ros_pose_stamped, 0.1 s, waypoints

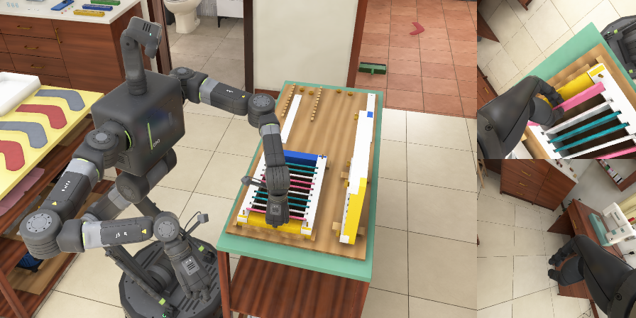R 462 -396 140, 1 0 -100, 93 -38 1, 9, tips 15 29 125, 24 51 126, 7 55 125, -10 43 56, -21 41 51. L 497 22 75, -14 66 -74, -18 72 67, 6, tips 16 -34 124, 25 -54 126, 6 -55 126, -10 -43 56, -21 -42 51. Base. Camera 901 -956 1171, -38 68 -63, 89 46 -3
right_pose: {position: {x: 0.4618, y: -0.3960, z: 0.1401}, orientation: {x: 0.831, y: 0.557, z: 0.004, w: 0.002}}
right_gripper: {position: 0.0090}
right_thumb: {thumb_x: 0.0151, thumb_y: 0.0290, thumb_z: 0.1248}
right_index: {index_x: 0.0240, index_y: 0.0510, index_z: 0.1259}
right_middle: {middle_x: 0.0066, middle_y: 0.0551, middle_z: 0.1255}
right_ring: {ring_x: -0.0100, ring_y: 0.0433, ring_z: 0.0559}
right_little: {little_x: -0.0212, little_y: 0.0415, little_z: 0.0512}
left_pose: {position: {x: 0.4970, y: 0.0221, z: 0.0749}, orientation: {x: 0.112, y: -0.926, z: -0.358, w: 0.034}}
left_gripper: {position: 0.0057}
left_thumb: {thumb_x: 0.0156, thumb_y: -0.0338, thumb_z: 0.1237}
left_index: {index_x: 0.0246, index_y: -0.0541, index_z: 0.1263}
left_middle: {middle_x: 0.0065, middle_y: -0.0549, middle_z: 0.1256}
left_ring: {ring_x: -0.0101, ring_y: -0.0434, ring_z: 0.0556}
left_little: {little_x: -0.0215, little_y: -0.0418, little_z: 0.0507}
base: {forward: 0.0000, left: 0.0000, turn_left: 0.000}

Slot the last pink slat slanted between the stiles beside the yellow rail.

right_pose: {position: {x: 0.4619, y: -0.3960, z: 0.1401}, orientation: {x: 0.831, y: 0.557, z: 0.004, w: 0.002}}
right_gripper: {position: 0.0089}
right_thumb: {thumb_x: 0.0150, thumb_y: 0.0291, thumb_z: 0.1247}
right_index: {index_x: 0.0245, index_y: 0.0529, index_z: 0.1255}
right_ring: {ring_x: -0.0102, ring_y: 0.0435, ring_z: 0.0556}
right_little: {little_x: -0.0209, little_y: 0.0404, little_z: 0.0520}
left_pose: {position: {x: 0.4961, y: 0.0217, z: 0.0757}, orientation: {x: 0.111, y: -0.926, z: -0.358, w: 0.031}}
left_gripper: {position: 0.0068}
left_thumb: {thumb_x: 0.0168, thumb_y: -0.0314, thumb_z: 0.1231}
left_index: {index_x: 0.0245, index_y: -0.0533, index_z: 0.1261}
left_middle: {middle_x: 0.0064, middle_y: -0.0542, middle_z: 0.1254}
left_ring: {ring_x: -0.0102, ring_y: -0.0437, ring_z: 0.0553}
left_little: {little_x: -0.0215, little_y: -0.0417, little_z: 0.0507}
base: {forward: 0.0002, left: -0.0007, turn_left: 0.000}
